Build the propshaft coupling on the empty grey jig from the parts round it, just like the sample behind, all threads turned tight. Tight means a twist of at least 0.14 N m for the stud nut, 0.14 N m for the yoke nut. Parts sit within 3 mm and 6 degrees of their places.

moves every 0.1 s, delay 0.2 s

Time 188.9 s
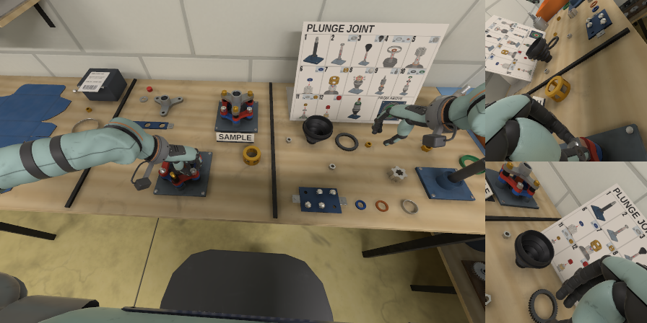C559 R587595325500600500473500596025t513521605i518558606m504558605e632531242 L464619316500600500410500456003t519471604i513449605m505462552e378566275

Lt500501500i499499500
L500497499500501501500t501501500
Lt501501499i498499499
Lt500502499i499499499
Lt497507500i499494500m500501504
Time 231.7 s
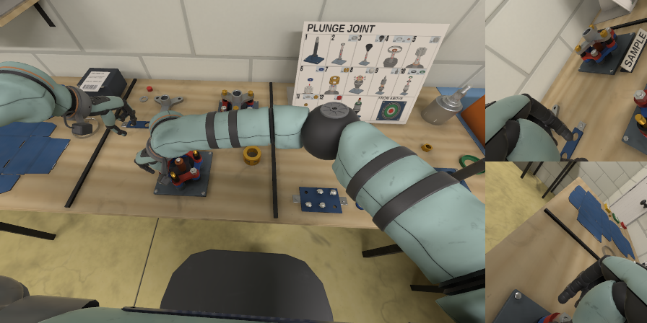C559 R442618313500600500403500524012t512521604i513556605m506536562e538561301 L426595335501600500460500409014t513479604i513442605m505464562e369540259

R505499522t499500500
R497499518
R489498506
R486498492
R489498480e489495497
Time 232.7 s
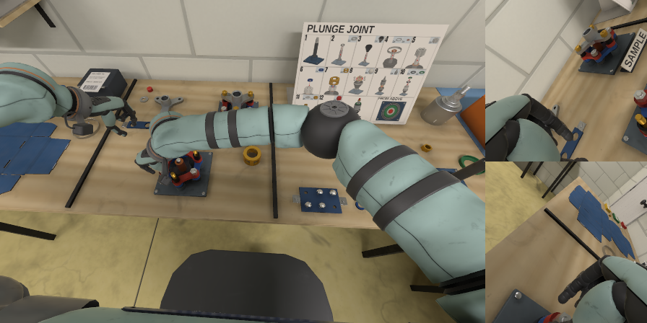C559 R442619313500600500403500524012t512521605i513556605m506536562e538560301 L426596336501600500460500409014t513479604i513442605m505464562e369540259

R505499522t499500500
R497499518
R489499506
R487498491
R489498480
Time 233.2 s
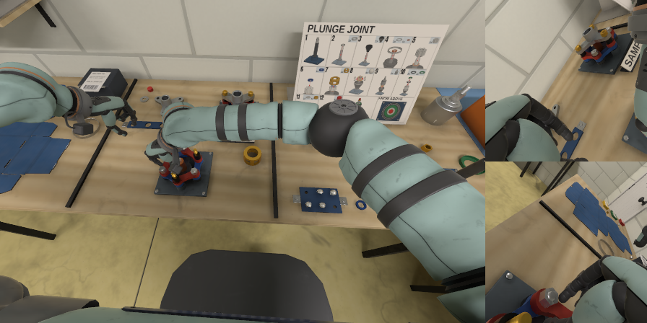C559 R444619321500600499403500524011t513523605i513557605m506536562e537561300 L426596336501600500460500409014t513479604i513442605m505464562e369540259

R498498477
R506498479
R513498492t504504499
R516498506t501501500
R512499517
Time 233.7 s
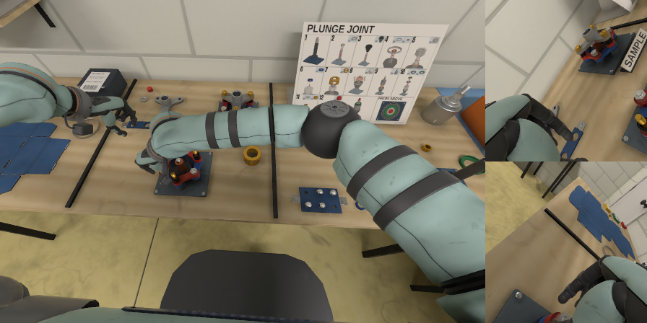C559 R442619313500600500403500524012t512521605i513556605m506536562e538560301 L426596336501600500460500409014t513479604i513442605m505464562e369540259

R505499522
R496499518
R488498506
R487498491
R490498480e490495498
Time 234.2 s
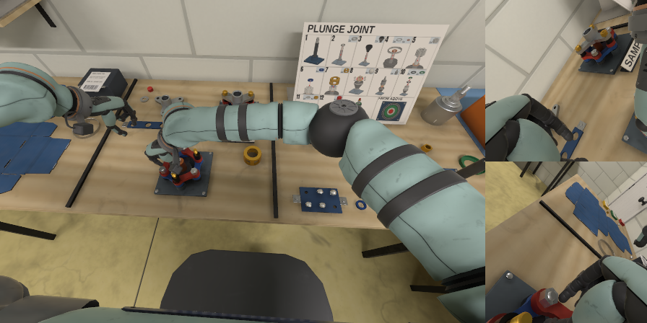C559 R444619321500600499403500524012t513522605i513557605m506536562e536561300 L426596336501600500460500409014t513479604i513442605m505464562e369540259

R498498477
R506498479
R513499492t503505499
R516499507t501502499
R512499517
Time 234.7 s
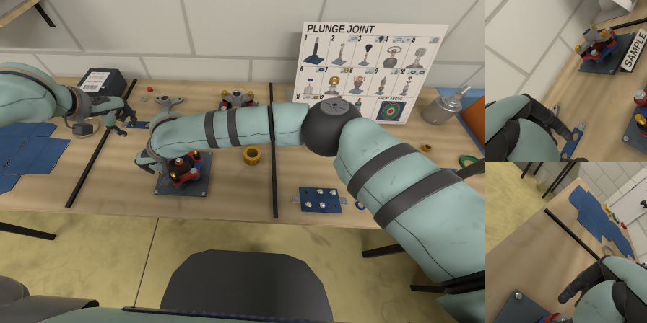C559 R442619313500600500403500524012t512521605i513556605m506536562e538559302 L426596336501600500460500409014t513479604i513442605m505464562e369540259

R505498522t500499500
R497498518i499495499
R489499506
R487498492
R489497480
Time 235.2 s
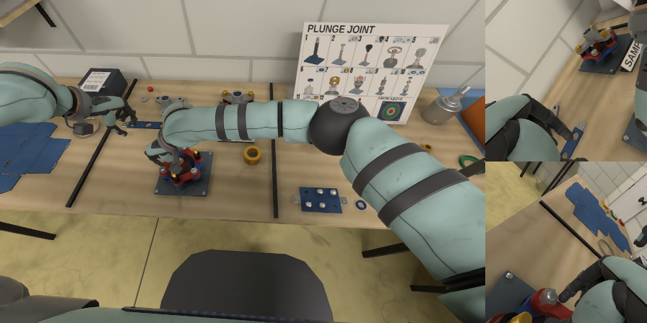C559 R444619321500600499403500524012t513522604i513557605m506536562e536560301 L426596336501600500460500409014t513479604i513442605m505464562e369540259

R498498477
R505498480t503505500
R508499496
R507499510t500502500
R505500510
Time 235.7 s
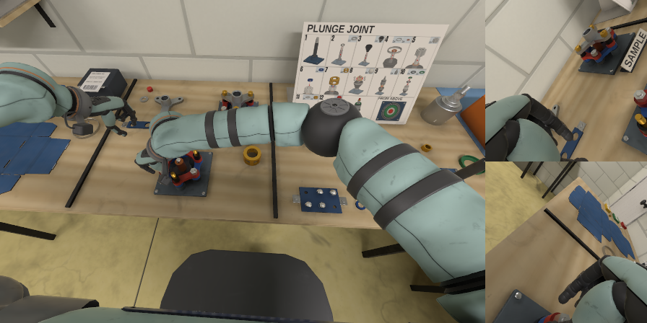C559 R442619313500600500403500524012t512521605i513556605m506536562e537559301 L426596336501600500460500409014t513479604i513442605m505464562e369540259

hold
hold
Rt500499500
R501499499
hold
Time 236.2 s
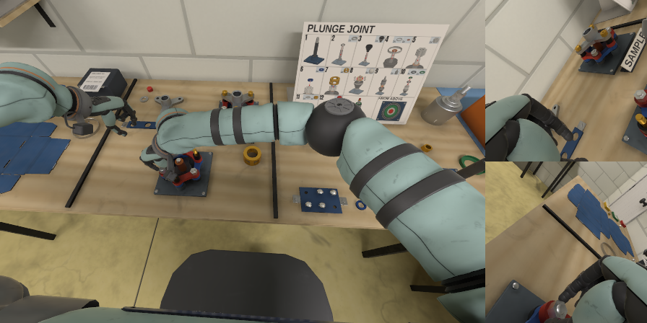C559 R443619317500600500403500524011t512523605i513556605m506536562e538560301 L426596336501600500460500409014t513479604i513442605m505464562e369540259

R502497499 Lt500501500i500499500
R505488499500501500500
R511479499500502500500 L502498498
R530477501500506500500e528480510 L505495495500499500500
R548480502500510500500 L509494491500498500500
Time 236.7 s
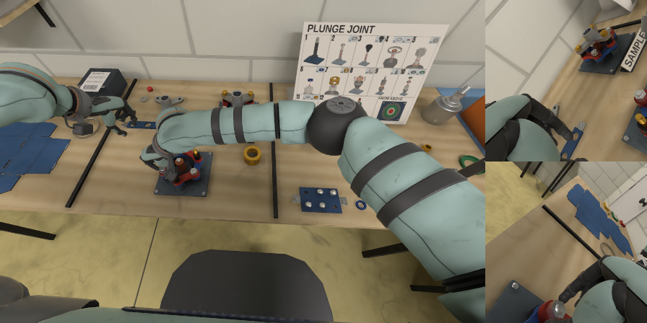C559 R445616317500600500403500525012t512522605i513557605m506536562e540557302 L426596335501600500460500409015t513480604i513441605m505464562e369540259

R560486503500512500500 L516504486500495501500
R564490503500513500500 L523516482500493501500
R565491503499514499500 L527526476500492500500
R565492504499514499500 L528532470500491500500
R565492504499513499500 L524533470500493500500
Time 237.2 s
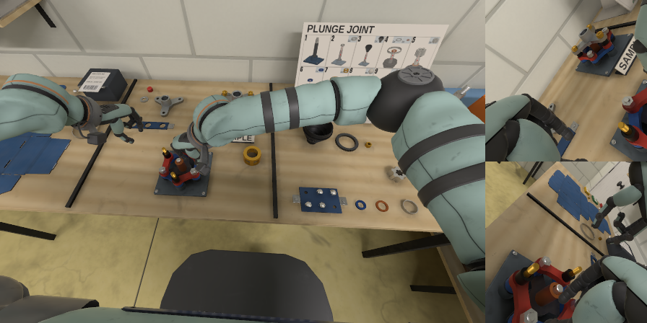C559 R472608318499600501410499544012t512522605i513557605m506536562e569549305 L433600329500600500467500406015t513480604i513441605m505464562e369545261

R566492503499513499500 L517533474500496500500
R565492503500514499500 L509527484500498500500
R565492504500514499500 L503518494
R565492506500513499500 L501508498
R565492507499513499500
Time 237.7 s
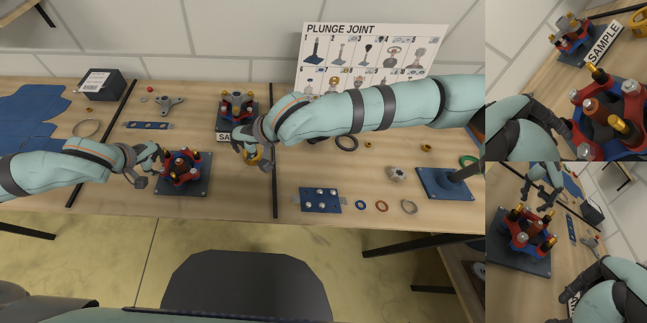C559 R507604320499600501425499566012t512522605i513557605m506536562e600544293 L442617317500600500476500403015t513480604i513441605m505464562e370561262

R566492509499514499500
R566492510500514500500
R566492507500514500500e532483456
R567492503500514499500
R565492500500514499500 L500499500
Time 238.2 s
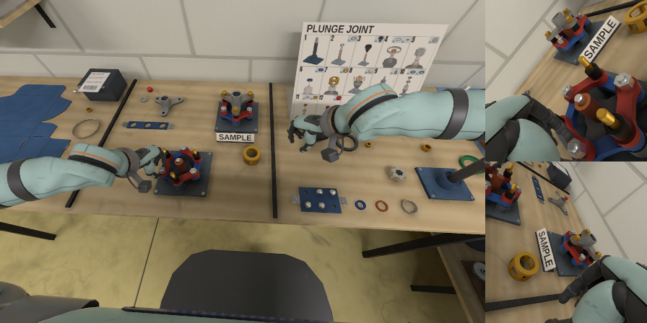C559 R542600325499600500444499583012t512522605i513557605m506536562e622536270 L442619317500600500476500403015t513480604i513441605m505464562e370561262

R563492498500513499500
R558492498500512499500
R552492499499511499500
R539494500499508499500
R525496501500506500500
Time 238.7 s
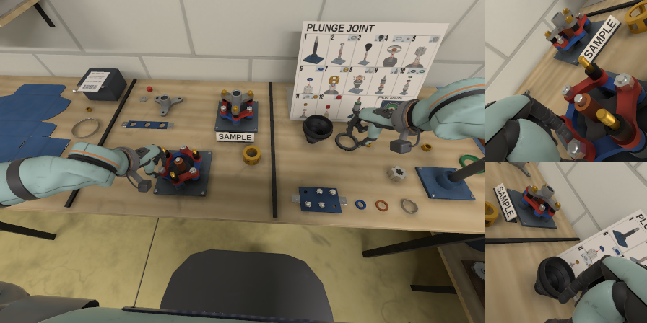C559 R576596325500600500466500594012t512522605i513557605m506536562e630529247 L442618317500600500476500403015t513480604i513441605m505464562e370561262

R512498500
hold
hold
hold
R499498499
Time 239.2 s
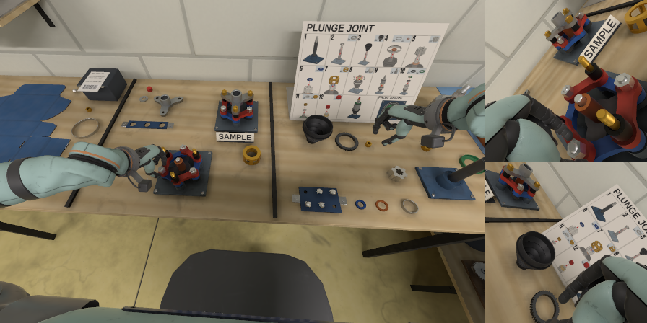C559 R586595325500600500473500596012t512522605i513557605m506536562e631528243 L442618317500600500476500403015t513480604i513441605m505464562e370561262

hold
R498498499
hold
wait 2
L500499499500502500500t500496500i500505500
L500500499501503500500
